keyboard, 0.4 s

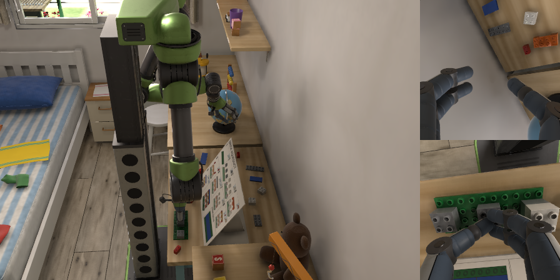R -102 1262 1086, 0 100 0, -5 0 100, 0, tips 0 -4 142, 12 5 144, -12 5 144. L 122 1028 1520, 61 79 -4, -66 55 52, 44, tips 0 31 146, 12 -29 146, -12 -30 146. Base. Camera 1305, 1 61 80, 100 -2 0

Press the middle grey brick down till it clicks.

R> f7 z17 thumb 0 -11 4 index 0 10 4 middle 0 10 4
